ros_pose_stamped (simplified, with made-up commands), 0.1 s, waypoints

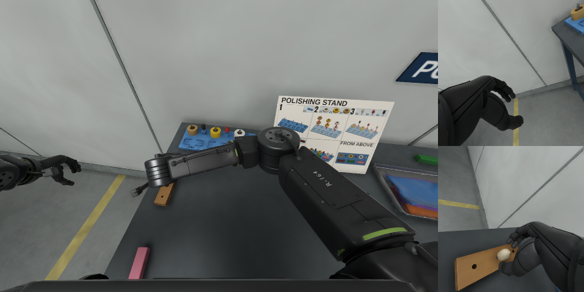R 405 206 66, 0 0 -100, 86 51 0, 36, tips 12 15 104, 20 64 105, 5 64 105, -8 34 56, -18 33 50. L 373 471 142, 0 0 -100, -95 -32 0, 35, tips 12 -15 104, 20 -63 105, 5 -63 105, -8 -34 56, -18 -33 50. Base. Head 0 48. Camera 131 3 557, 67 0 -74, 0 -100 0
right_pose: {position: {x: 0.4047, y: 0.2055, z: 0.0662}, orientation: {x: -0.497, y: -0.868, z: 0.002, w: 0.000}}
right_gripper: {position: 0.0360}
right_thumb: {thumb_x: 0.0122, thumb_y: 0.0150, thumb_z: 0.1044}
right_index: {index_x: 0.0201, index_y: 0.0635, index_z: 0.1052}
right_middle: {middle_x: 0.0052, middle_y: 0.0635, middle_z: 0.1052}
right_ring: {ring_x: -0.0084, ring_y: 0.0337, ring_z: 0.0556}
right_little: {little_x: -0.0180, little_y: 0.0329, little_z: 0.0501}
left_pose: {position: {x: 0.3734, y: 0.4707, z: 0.1422}, orientation: {x: -0.811, y: 0.585, z: -0.001, w: 0.000}}
left_gripper: {position: 0.0352}
left_thumb: {thumb_x: 0.0120, thumb_y: -0.0154, thumb_z: 0.1044}
left_index: {index_x: 0.0198, index_y: -0.0630, index_z: 0.1047}
left_middle: {middle_x: 0.0053, middle_y: -0.0633, middle_z: 0.1048}
left_ring: {ring_x: -0.0084, ring_y: -0.0340, ring_z: 0.0555}
left_little: {little_x: -0.0181, little_y: -0.0326, little_z: 0.0501}
base: {forward: 0.0000, left: 0.0000, turn_left: 0.000}
head: {pan: -0.001, tilt: 0.838}

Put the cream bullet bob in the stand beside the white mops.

right_pose: {position: {x: 0.4052, y: 0.2056, z: 0.0545}, orientation: {x: -0.497, y: -0.868, z: 0.002, w: 0.000}}
right_gripper: {position: 0.0356}
right_thumb: {thumb_x: 0.0123, thumb_y: 0.0149, thumb_z: 0.1044}
right_middle: {middle_x: 0.0051, middle_y: 0.0629, middle_z: 0.1052}
right_little: {little_x: -0.0174, little_y: 0.0329, little_z: 0.0495}
left_pose: {position: {x: 0.3730, y: 0.4711, z: 0.1419}, orientation: {x: -0.807, y: 0.591, z: 0.001, w: 0.001}}
left_thumb: {thumb_x: 0.0122, thumb_y: -0.0157, thumb_z: 0.1044}
left_index: {index_x: 0.0198, index_y: -0.0637, index_z: 0.1047}
left_middle: {middle_x: 0.0053, middle_y: -0.0630, middle_z: 0.1048}
left_ring: {ring_x: -0.0085, ring_y: -0.0341, ring_z: 0.0550}
left_little: {little_x: -0.0180, little_y: -0.0336, little_z: 0.0498}
base: {forward: 0.0000, left: -0.0001, turn_left: -0.001}
head: {pan: -0.010, tilt: 0.837}
